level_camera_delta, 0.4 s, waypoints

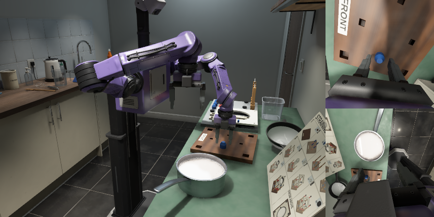R 82 274 828, 0 100 0, -99 0 14, 94. L 276 517 1028, 0 100 0, 96 0 -27, 48. Base. Camera 578, -1 32 95, 100 2 0

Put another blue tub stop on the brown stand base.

R500500500 L533469638500461500500 B500500500
